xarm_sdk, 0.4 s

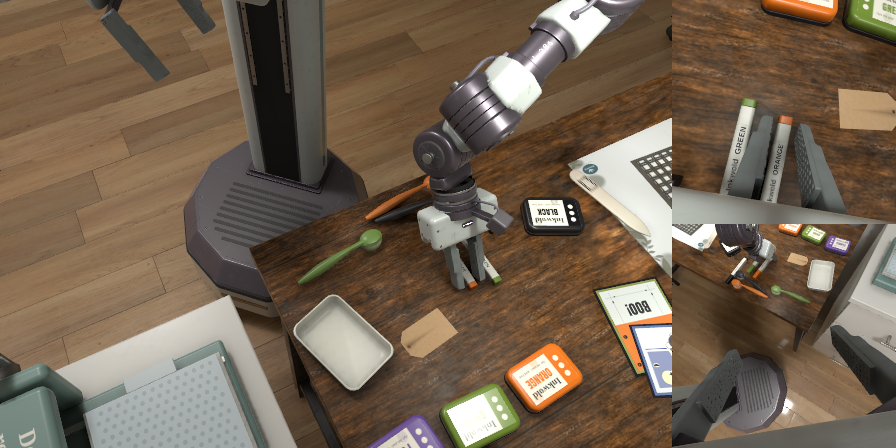R 318 71 1062, 13 62 -78, 99 -6 12, 104. L 373 516 765, 42 39 -82, 68 -73 0, 26. Camera 806 439 1553, -51 -16 -85, -31 95 0
right.set_servo_cartesian([318.3, 70.7, 1062.3, 171.1, -38.2, 92.1])
right.set_gripper_position(850)
left.set_servo_cartesian([372.8, 516.0, 765.2, 179.9, -34.9, 42.9])
left.set_gripper_position(213)

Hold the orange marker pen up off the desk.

right.set_servo_cartesian([318.3, 70.9, 1062.2, 171.0, -38.3, 92.2])
left.set_servo_cartesian([372.9, 516.0, 765.2, 179.9, -35.0, 42.9])
left.set_gripper_position(0)
